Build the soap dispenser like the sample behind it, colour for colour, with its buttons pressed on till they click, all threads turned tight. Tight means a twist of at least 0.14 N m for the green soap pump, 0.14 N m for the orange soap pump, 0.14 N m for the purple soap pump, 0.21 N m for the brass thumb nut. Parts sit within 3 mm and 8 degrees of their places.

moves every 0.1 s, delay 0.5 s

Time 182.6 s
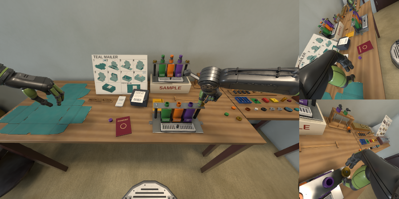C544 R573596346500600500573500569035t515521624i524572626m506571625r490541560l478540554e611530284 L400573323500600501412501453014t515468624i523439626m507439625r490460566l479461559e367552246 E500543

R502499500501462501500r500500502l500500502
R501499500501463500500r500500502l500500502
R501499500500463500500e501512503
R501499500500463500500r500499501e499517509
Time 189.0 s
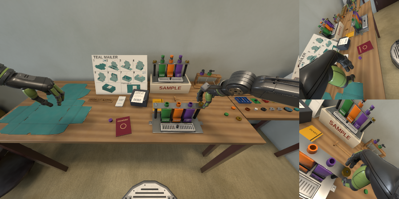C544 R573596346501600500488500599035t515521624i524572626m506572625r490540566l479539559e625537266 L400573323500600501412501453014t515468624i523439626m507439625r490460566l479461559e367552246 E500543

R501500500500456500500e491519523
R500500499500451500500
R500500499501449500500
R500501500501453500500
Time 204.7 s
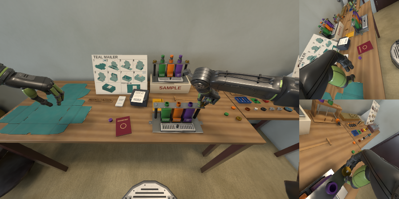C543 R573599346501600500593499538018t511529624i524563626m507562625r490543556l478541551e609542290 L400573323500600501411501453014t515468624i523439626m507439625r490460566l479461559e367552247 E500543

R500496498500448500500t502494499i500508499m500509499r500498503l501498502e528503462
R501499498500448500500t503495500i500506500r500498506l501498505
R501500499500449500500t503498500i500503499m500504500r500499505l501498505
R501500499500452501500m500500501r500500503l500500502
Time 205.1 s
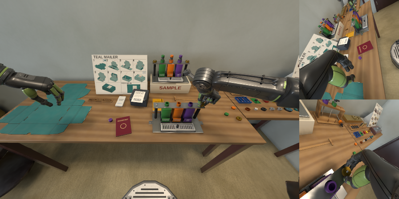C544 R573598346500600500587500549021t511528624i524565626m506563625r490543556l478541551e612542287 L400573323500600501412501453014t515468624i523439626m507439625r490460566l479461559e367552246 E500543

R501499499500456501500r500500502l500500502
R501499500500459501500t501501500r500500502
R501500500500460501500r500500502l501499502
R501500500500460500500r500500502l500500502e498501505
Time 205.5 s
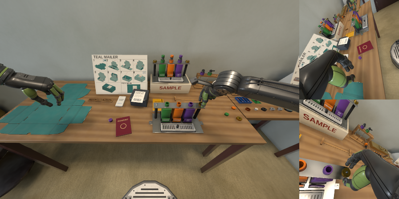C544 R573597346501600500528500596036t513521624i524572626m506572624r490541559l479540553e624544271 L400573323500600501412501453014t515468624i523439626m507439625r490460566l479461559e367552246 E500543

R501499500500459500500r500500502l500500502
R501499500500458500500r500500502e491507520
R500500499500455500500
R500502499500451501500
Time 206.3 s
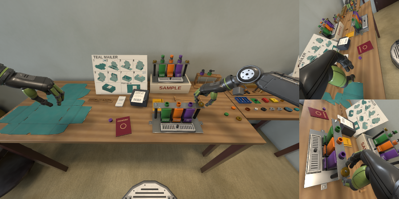C544 R573597347501600500415501553035t515522624i524572625m506572625r490541565l478539559e626550269 L400573323500600501412501453014t515468624i523439626m507439625r490460566l479461559e367552246 E500543

R501499499500500500500
hold
hold
hold
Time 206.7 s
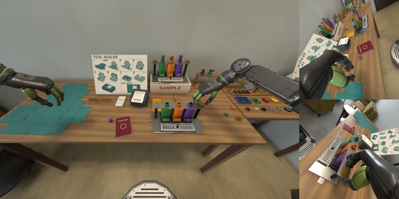C544 R573598346500600499400500502035t515522624i524572625m506572625r490541566l478539560e619552279 L400573323500600501412500453014t515468624i523439626m507439625r490460566l479461559e367552246 E500543

R500502499t500505500i499496500m500495500
R500504499
R500503499m500494500
R500501499t500504500i500497500m500495500
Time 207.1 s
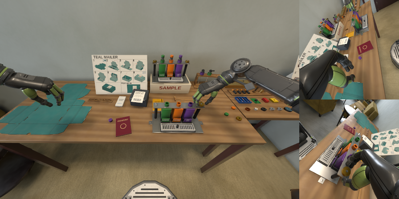C544 R573598346500600499400500502035t515522624i524572625m506572625r490541566l478539560e619552279 L400573323500600501412501453014t515468624i523439626m507439625r490460566l479461559e367552246 E500543

Rt500504500i500497500m500495500
Rt500499500i500497501m500495500
Rt500505499i500499500m500497499
R501500499500503500500t502517495i499494498m499493497r500500498l501501498
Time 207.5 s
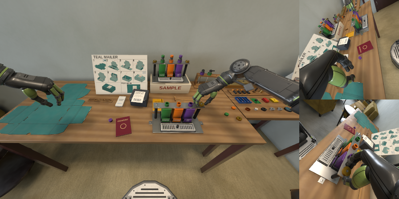C544 R573599346500600499400500502028t515525624i523569625m506568626r490541566l478539560e619553279 L400573323500600501412501453014t515468624i523439626m507439625r490460566l479461559e367552246 E500543

R502500498500520500500t503529490i499489496m499488494r500500497
R501500498501539500500t503531488i498487496m499487494l501500497
R500499498501546500500i498486495m500487494r500500497l501500497e518492468
R500499498500545500500t505529488r500500497
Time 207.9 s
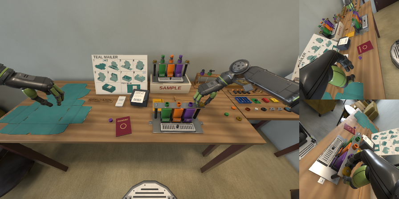C544 R573599347500600499400500502024t515526625i523567626m506564626r490541566l478539560e619553279 L400573323500600501412501453014t515468624i523439626m507439625r490460566l479461559e367552246 E500543

R500499498500543500500t506529489i498486496m500486494r500500497l500500498
R499499498500541500500t507529489r500500497l500500498
R499499498501540500500
R499499498500540500500r500501497l500501498
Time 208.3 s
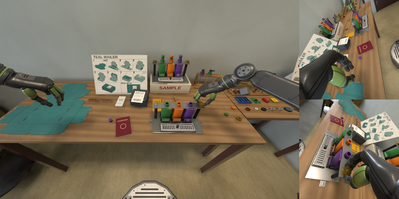C544 R573599346501600500405501532019t513530624i524565625m506562625r490541563l479540557e624553272 L400573323500600501411501453014t515468624i523439626m507439625r490460566l479461559e367552246 E500543

R499499499500541500500t509530488l500501498
R499500499500544499500e492500518
R498499499500545499500r499501499l500501499
R498499500500531500500
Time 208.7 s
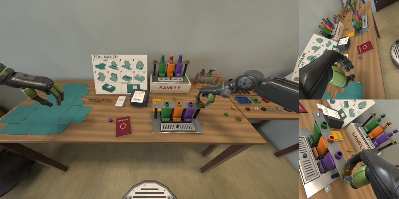C544 R573599346500600500450500586019t512530624i524565625m506562625r490541559l479540554e628550264 L400573323500600501411501453014t515468624i523439626m507439625r490460566l479461559e367552246 E500543

R499499500
R499499500500503499500
R499499500500501499500t511530488r500501499
hold
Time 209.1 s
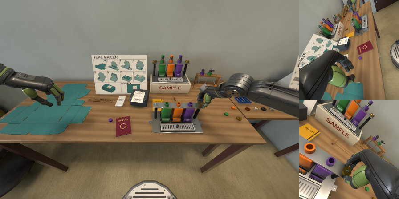C543 R573599346500600500511500599019t512530624i524565625m506563625r490541557l479541552e627549267 L400573323500600501412501453014t515468624i523439626m507439625r490460566l479461559e367552246 E500543

R499499500500502500500
R499499500500520500500t512530488
R499499500499542500500
R499499500499553500500e470496541
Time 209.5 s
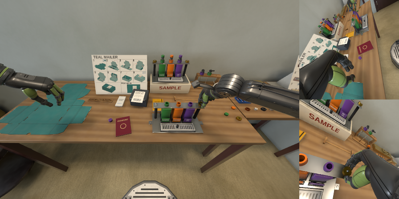C544 R573599346500600500530500596019t511530624i524564625m507563625r490542556l478541551e624549272 L400573323500600501412501453014t515468624i523439626m507439625r490460566l479461559e367552246 E500543

R498499501500552500500t513530488i497486495e468492538
R498499501500534499500
R499499500500514499500t518530488m498484493
hold
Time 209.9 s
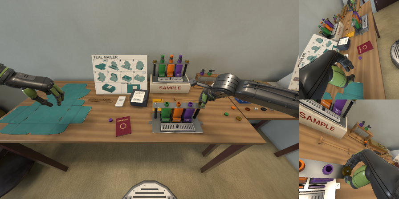C543 R573599346500600500548500587019t511530624i524564625m507563625r490543556l478541551e622549274 L400573323500600501412500453014t515468624i523439626m507439625r490460566l479461559e367552247 E500543

Rt520530488
Rt515525491i498490496m500487494
Rt506510498i499496499m501496499
Rt498499500i500499500m501503501
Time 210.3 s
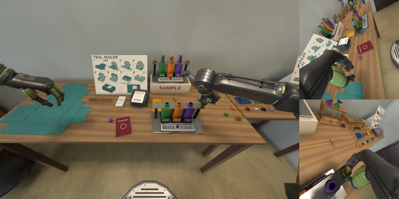C544 R573599346500600500588500547018t507530623i523563625m507564625r490543556l478541551e612547288 L400574323500600501412501453014t515468624i523439626m507439625r490460566l479461559e367552246 E500543

Rt498497500i500502500m500505501
Rt499495500i500504500m500506500
Rt504491500i500508500m500509500r500499502l500499503
Rt506493501i500505501m501508500r500498506
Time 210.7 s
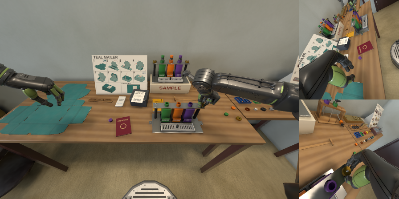C543 R573599346500600500590500544017t510531623i524565625m505561625r490543556l478541551e611547289 L400573323500600501412501453014t515468624i523439626m507439625r490460566l479461559e367552246 E500543

Rt507496501i500501500m501504500r500499504l501497504
Rt506499501i500499500m501500500l501499505
Rt505500500r500498503
Rm500499500r500498504
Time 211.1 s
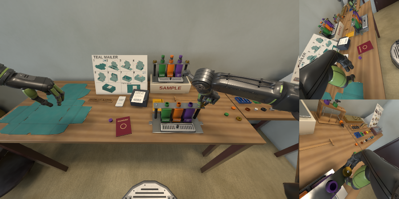C544 R573599346500600500590500544025t507527623i524567625m505566625r490543556l478541551e611547289 L400574323500600501412501453014t515468624i523439626m507439625r490460566l479461559e367552246 E500543

Rl500500502
Rt500501500r500500502
R501498499t500495500i500506500m500505500
R501492499t499491500i500508500m500507500r500501501
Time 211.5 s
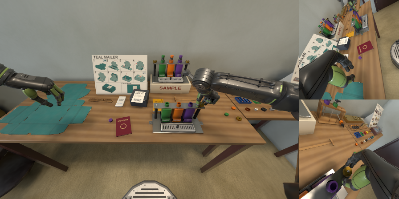C544 R573599346500600500590500544037t514521624i524572625m507573625r490541561l479539556e611547289 L400574323500600501412501453014t515468624i523439626m507439625r490460566l479461559e367552246 E500543

R502484499500499500500t499493500m500506500r500501501e501488497
R511483499500493500500t499497500e509487488
R522487498500485500500t499500500e521495476
R539498497500474501500e535505457
R554509498500463501500
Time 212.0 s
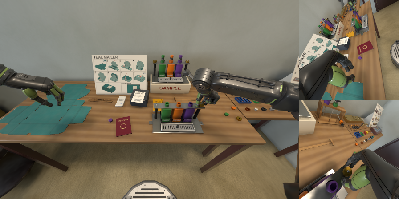C544 R573599346500600500590500544038t517520624i524573625m507573625r490539565l478539559e611547289 L400574323500600501412501453014t515468624i523439626m507439625r490460566l479461559e367552246 E500543

R560517497500459500500
R558520497500459500500
R552518498501463500500
R545515499501468500500
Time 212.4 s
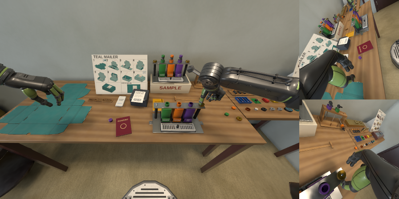C544 R577593346500600500584500554051t516513624i524579625m507579625r490540566l478539559e616543283 L401573323500600501412501453014t515468624i523439626m507439625r490460566l479461559e367552246 E500543

R542514499501470500500
R540514499501471500500
R539514498501473500500
R538513498500474500500
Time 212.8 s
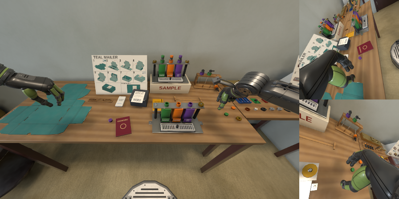C543 R601600345500600498541501591050t515514624i524579625m507579625r490540566l478539559e630550257 L400573323500600501412501453014t515468624i523439626m507439625r490460566l479461559e367552246 E500543

R537516498500474500500
R535521499501473499500
R534525499501474499500
R525525500501481500500
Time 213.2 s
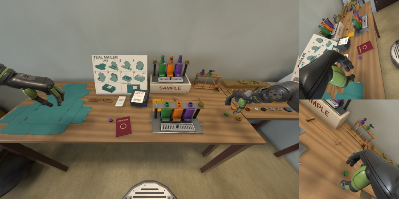C544 R620606344500600499495501600050t515514624i524579625m507579625r490540566l478539559e633554246 L400573323500600501412501453014t515468624i523439626m507439625r490460566l479461559e367552246 E500543

R513523500501490500500
R505514499501496499500
hold
hold
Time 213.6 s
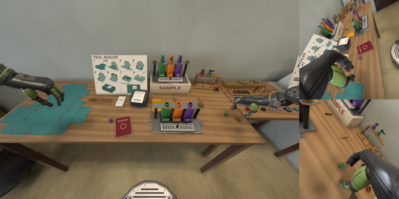C544 R636614344501600499458501591050t515514624i524579625m507579625r490540566l478539559e632555252 L400573323500600501412501453014t515468624i523439626m507439625r490460566l479461559e367552246 E500543

R500498499500500500500
hold
hold
hold
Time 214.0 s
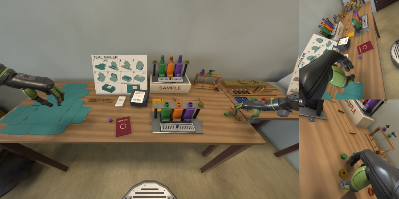C544 R643624343500600500441500581050t515514624i524579625m507579625r490540566l478539559e629559260 L400573323500600501412500453014t515468624i523439626m507439625r490460566l479461559e367552246 E500543

R500499499
R500501499t500505500i500495500m500495500
R499507499
R499511500t500505500i500495500m500495500
